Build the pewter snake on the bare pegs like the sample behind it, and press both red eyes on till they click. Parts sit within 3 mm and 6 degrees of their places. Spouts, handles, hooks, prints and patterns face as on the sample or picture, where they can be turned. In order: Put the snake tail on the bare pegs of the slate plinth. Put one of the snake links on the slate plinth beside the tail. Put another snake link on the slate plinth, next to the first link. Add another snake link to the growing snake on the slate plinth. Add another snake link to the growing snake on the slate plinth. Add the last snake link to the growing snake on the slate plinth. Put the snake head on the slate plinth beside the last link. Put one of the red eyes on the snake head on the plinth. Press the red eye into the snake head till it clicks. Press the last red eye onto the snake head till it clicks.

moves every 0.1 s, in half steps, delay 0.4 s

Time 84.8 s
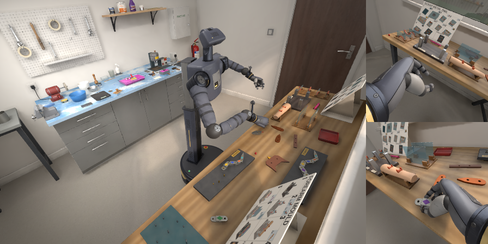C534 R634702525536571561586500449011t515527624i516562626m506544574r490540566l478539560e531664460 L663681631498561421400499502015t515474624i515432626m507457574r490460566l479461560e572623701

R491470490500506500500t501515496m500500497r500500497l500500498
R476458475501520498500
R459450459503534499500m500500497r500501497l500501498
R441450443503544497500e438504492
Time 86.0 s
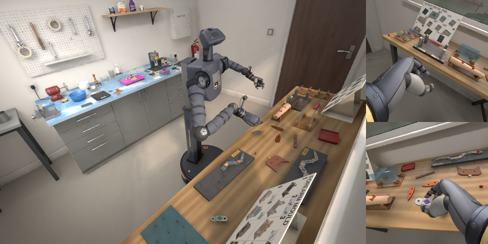C534 R613684501570564532542500409010t515529624i515563626m506545564r490541557l478542552e507665458 L662681631498561421400499502015t515474624i515432626m507457574r490460566l479461560e572623701

R434492429499556493500e471516523
R435496428499558497500e470536542
R432498429500558500500e470548557
R433500427501558503500e476552564
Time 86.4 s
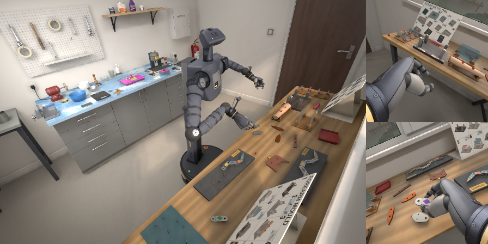C534 R599680484582558501501501400010t515529624i515563626m506545562r490543556l478542551e497666460 L662681631498561421400499502015t515474624i515432626m507457574r490460566l479461560e572623701

R436504426502558505500e487552568
R436506426505556509500e498552573
R436508424507556509500e509550573
R437512422508558508500e526552578
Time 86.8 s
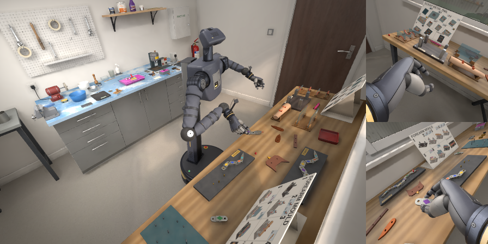C534 R584679467576556467460501408010t515529624i515563626m506545562r490543556l478542551e490674471 L663681631498561421400499502015t515474624i515432626m507457574r490460566l479461560e572623701

R437514422508558508500e544552583
R435518421510556508500e558544574
R436522419510556506500e568534556
R435528417509556504500e581526549
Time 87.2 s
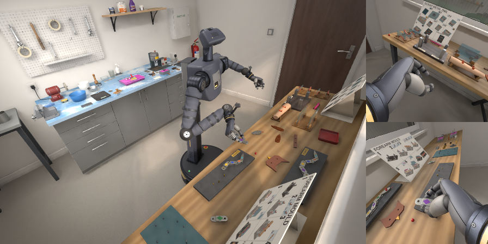C534 R569680449553561442426501433010t515529624i515563626m506545562r490543556l478542551e492685487 L662681631498561421400499502015t515474624i515432626m507457574r490460566l479461560e572623701

R434534419507556503500e590516539
R446536432506546502500e568504513
R459534448504534502500
R470526462502524501500
